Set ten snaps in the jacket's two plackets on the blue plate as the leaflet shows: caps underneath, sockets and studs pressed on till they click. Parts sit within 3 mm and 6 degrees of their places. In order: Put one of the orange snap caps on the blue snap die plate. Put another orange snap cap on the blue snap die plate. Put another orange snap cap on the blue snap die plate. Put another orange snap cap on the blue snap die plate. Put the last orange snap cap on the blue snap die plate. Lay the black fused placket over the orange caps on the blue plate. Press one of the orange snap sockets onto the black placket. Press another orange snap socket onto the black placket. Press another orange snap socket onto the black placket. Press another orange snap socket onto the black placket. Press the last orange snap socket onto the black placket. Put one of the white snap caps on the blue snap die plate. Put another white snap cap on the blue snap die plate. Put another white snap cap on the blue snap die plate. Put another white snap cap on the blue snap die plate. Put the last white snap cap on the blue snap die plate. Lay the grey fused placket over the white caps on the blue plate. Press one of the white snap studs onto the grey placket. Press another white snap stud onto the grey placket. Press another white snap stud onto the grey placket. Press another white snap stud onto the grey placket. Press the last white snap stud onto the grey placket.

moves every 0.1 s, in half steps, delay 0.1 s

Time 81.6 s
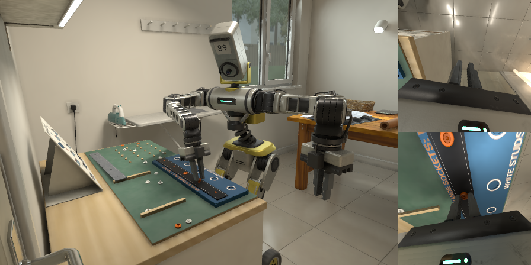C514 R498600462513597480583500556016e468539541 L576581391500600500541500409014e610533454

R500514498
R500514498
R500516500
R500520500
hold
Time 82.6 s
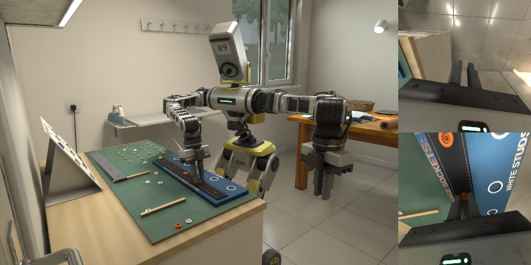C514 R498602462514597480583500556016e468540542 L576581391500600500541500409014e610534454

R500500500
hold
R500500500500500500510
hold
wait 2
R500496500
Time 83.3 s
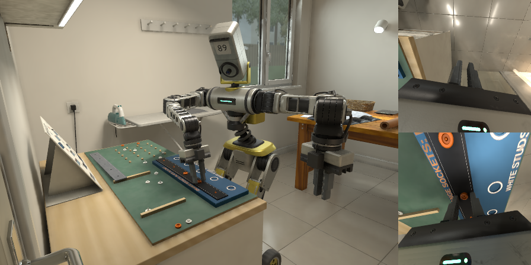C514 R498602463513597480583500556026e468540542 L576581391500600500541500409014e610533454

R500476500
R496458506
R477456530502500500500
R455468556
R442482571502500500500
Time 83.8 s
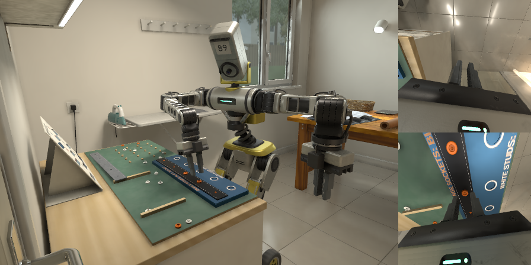C514 R495594467513597480583500556026e465536544 L577581391500600500541500409014e610533454

R439494577
R439500581
R437502581504500500500
R437502581
R437502579
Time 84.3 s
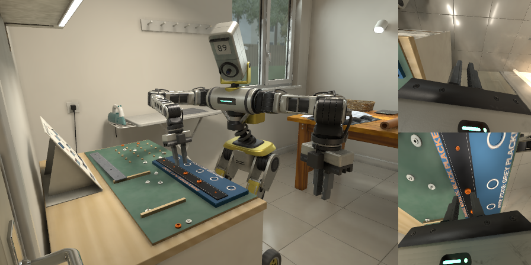C514 R478593487513597481583500556026e446533562 L576581391500600500541500409014e610533454

R437502579502500502500
R437502579e467492583
R437500579
R439500579504500500500
R439502581
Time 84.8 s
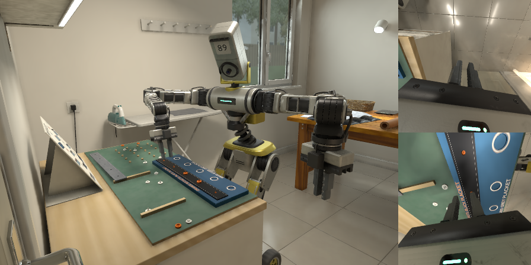C514 R461593509512598482583501556026e436532585 L576581391500600500541500409014e610533454

R439500579
R437500579502500500500
R437500579504500502500
R439502579
R439500579e510498575
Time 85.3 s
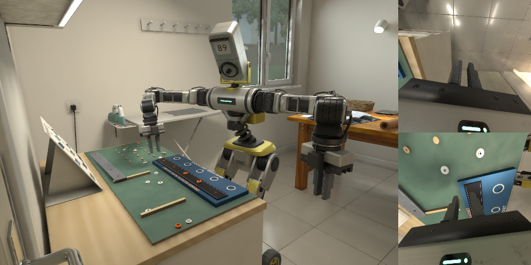C514 R444593530510598484583500556026e433533608 L576581391500600500541500409014e610533454

R439500579502500500500
R437500577
R437500577502500502500
R439500579
R439500579504500500500
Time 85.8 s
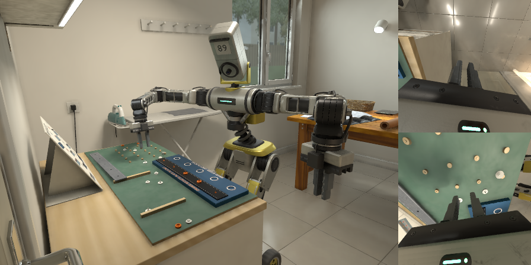C514 R428593551510598485583501556026e437534628 L576581391500600500541500409014e610534454

R437502579504500500500
R437502579
R437500579502500502500
R437500579
R439500577
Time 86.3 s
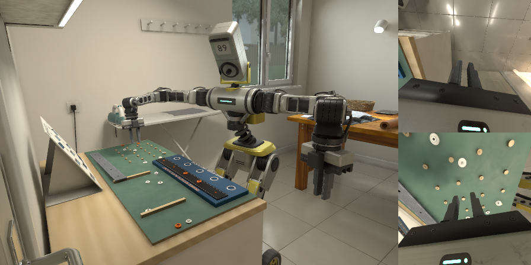C514 R411593572509599487583500556026e442536641 L576581391500600500541500409014e610534454

R439500579502500502500
R437500579
R437500579504500502500e506496504
R439500579e502496502
R439500577e498498496
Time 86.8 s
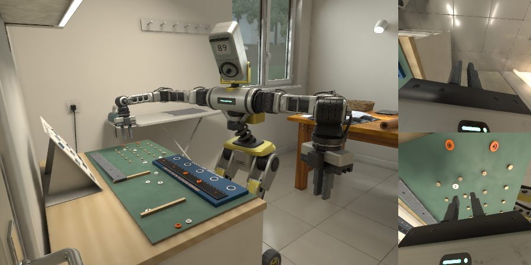C514 R394593594508599488582500557026e445537646 L576581391500600500541500409014e610533454

R439506577e493500489
R446518568502500502500e489500485
R457532555504500502500
R471536534
R487532515
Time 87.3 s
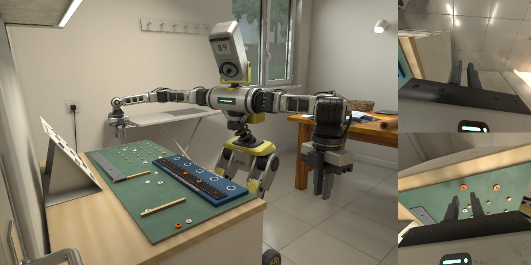C514 R380598611507599489583500556026e443537643 L576581391500600500541500409014e610533454

R496520504
hold
hold
hold
hold
R504516494
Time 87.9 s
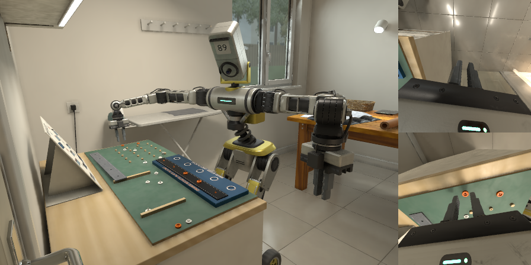C514 R379601612507599490583500556026e443538641 L576581391500600500541500409014e610533454

R509532491
R507534493
R504524496
R500512498
R500504500
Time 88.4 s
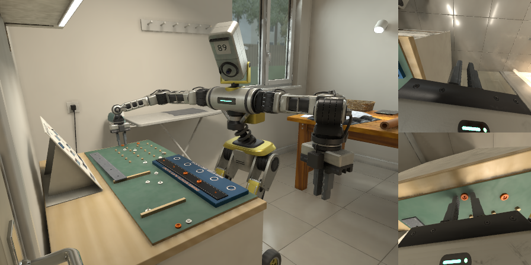C514 R380608611507599490583500556026e443539641 L576581391500600500541500409014e610533454

hold
R500500500500502500473
hold
R500500500500500500500
hold
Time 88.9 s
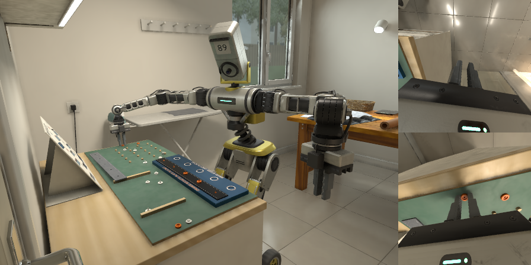C514 R380608611507599490583500556016e443539641 L576581391500600500541500409014e610533454

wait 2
R500476500
R502452496
R518436479
R536434457
R554454436
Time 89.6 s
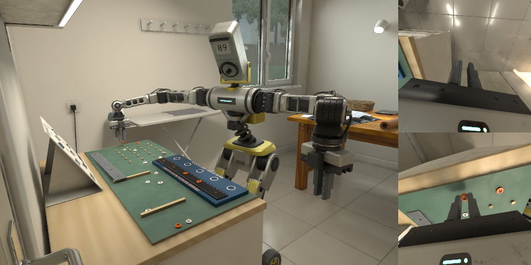C514 R382599609507599490583500556016e444538643 L576581391500600500541500409014e610533454

R565480423
R569496418
R571500416
R572500414
R570500414e489492483 Le500500502
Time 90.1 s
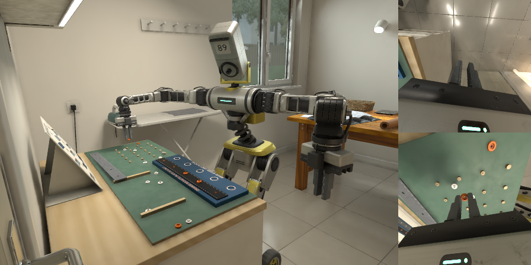C514 R398593589506599490583500556016e445537646 L576581391500600500541500409014e610533454

R569502416e484490475
R569500416e482494470
R571500416e479496462
R571500416e478494456
R569500416e476490448
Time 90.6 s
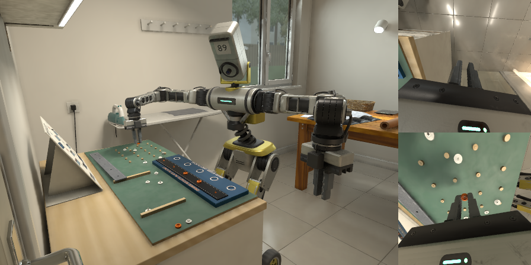C514 R418593567507599490583500556016e441535639 L576581391500600500541500409014e610533454

R569500416
R569500416
R569500418
R569500418
R569500416e487488413
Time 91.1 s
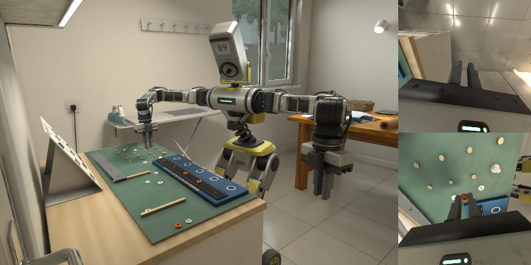C514 R437593544507599490583500556016e435533621 L576581391500600500541500409014e610533454

R569500416
R569498416
R569500416
R567502417
R560510427
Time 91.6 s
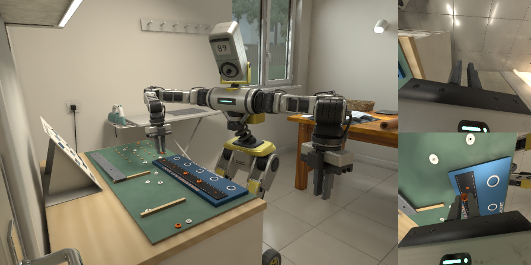C514 R456593521507599490583500556016e434531596 L576581391500600500541500409014e610533454

R551516440
R533522461
R516524481
R504518494
hold
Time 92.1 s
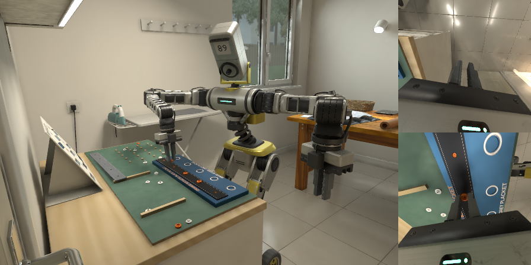C514 R467598508507599490583500556016e437534580 L576581391500600500541500409014e610533454

hold
R500500500
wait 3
R509502487
R518504475
R516510481
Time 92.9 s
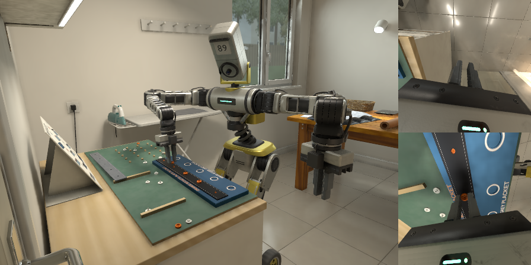C514 R469599506507599490583500556016e438534579 L576581391500600500541500409014e610533454

R505512492
R500514500
R500514500
R500516500
R500516500e503498494
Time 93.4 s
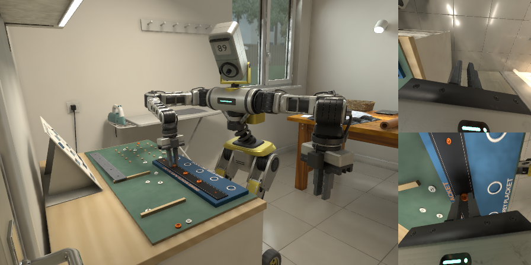C514 R470602504507599490583500556016e439536576 L576581391500600500541500409014e610533454

R500516500e503498494
R500520500e500510498
Re500510500
hold
R500510500
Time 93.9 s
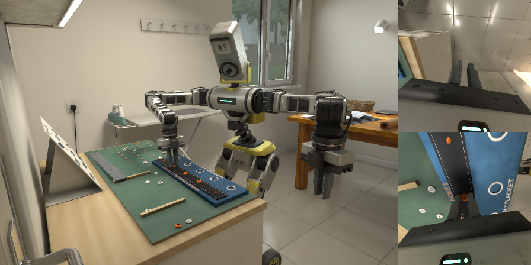C514 R470603504507599489583500556016e439536575 L577581391500600500541500409014e610533454

R500502502
R500500502
hold
hold
hold
R500500500500500500511
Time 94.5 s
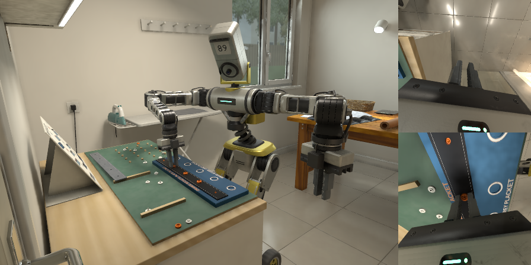C514 R470602504507599490583500556016e439535576 L576581391500600500541500409014e610533454

hold
hold
hold
R500488500
R500468500
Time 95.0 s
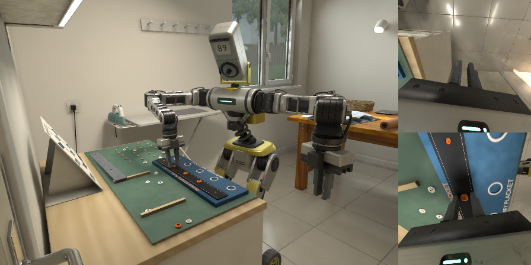C514 R470602504507599490583500556027e439535576 L576581391500600500541500409014e610533454

R500456500
R500460500
R498474500
R500490500
hold
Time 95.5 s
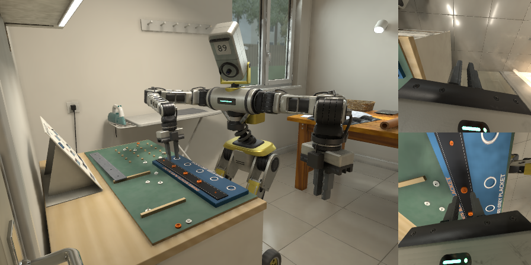C514 R470594504507599490583500556027e439531576 L576581391500600500541500409014e610533454

hold
B500500497
B500500487
B500500472
R498500502 L496500500 B500500457
B500500445
